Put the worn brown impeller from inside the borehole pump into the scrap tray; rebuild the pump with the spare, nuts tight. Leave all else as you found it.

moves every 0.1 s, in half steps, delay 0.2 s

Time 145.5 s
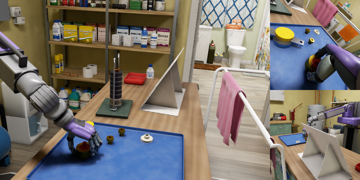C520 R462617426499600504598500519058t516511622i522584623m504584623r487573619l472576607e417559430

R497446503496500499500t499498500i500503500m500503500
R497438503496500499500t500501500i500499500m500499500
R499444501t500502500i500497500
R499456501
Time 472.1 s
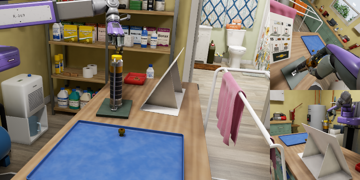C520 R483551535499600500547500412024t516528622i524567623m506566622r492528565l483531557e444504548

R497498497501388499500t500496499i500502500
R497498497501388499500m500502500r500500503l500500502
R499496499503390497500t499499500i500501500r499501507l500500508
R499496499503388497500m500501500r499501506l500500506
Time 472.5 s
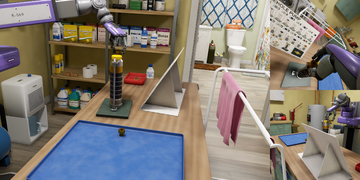C520 R483552535498600499596502471031t516524622i524570623m506570622r492529566l483531557e432505532

R499498499503388497500l499501509
R498498496501390499500r500501503
R500498497503390500500r500501503l500501506
R500496497503390500500r500501503
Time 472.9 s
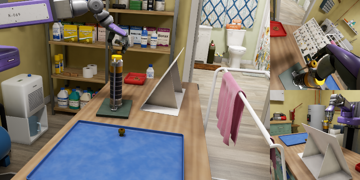C520 R482551535499600498589501546033t515524622i524571623m506571623r492530573l482531566e435505516

R500496497503398500500r500501503
R500498497504416501500l500501502
R499498499504448501500r500500502l500501502
R499498499501478501500
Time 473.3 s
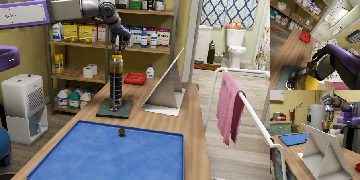C520 R483551535501600499539501592033t515524622i524571623m506571623r492532577l482532569e450504507

hold
hold
Rt500502500i500499500m500499500
Rt500506500i500496500m500496500
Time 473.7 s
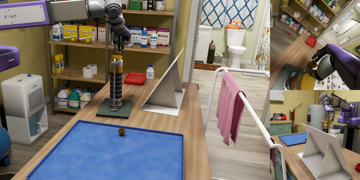C520 R483551535500600500530500595033t515524622i524571623m506571623r492531578l482532571e453504506

Ri500492500m500492500
Rt500505500i500491500m500496500
Rt500500499i500495500m500496500
Rt500502499i500499500m500499500
Rt501508498i499498499m500496499r500499498l501500499
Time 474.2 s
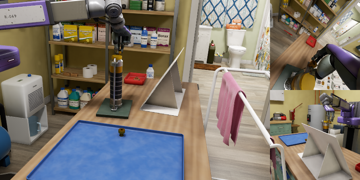C520 R483551535500600500530500595022t515528622i524565623m506566623r492531578l482532571e453504506

Rt501514496i499495499m500494498r500499496l501499496
R497498497500506500500t501516495i499493498m499492497l502499496
R497498497500532500500r500499496l502499496
R499496499500564500500i499492498m499492497r500499496l502500496
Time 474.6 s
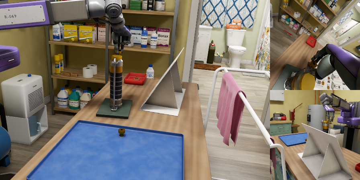C520 R483551535500600500530500595021t515529622i524565623m507565623r492531577l482532569e453504506

R499496499500590500500r500499496l501499496
R499496499500604497500r500499496l501499496
R497496497500610497500t503514495r500499496l501499496
R497496497500610497500r500499496
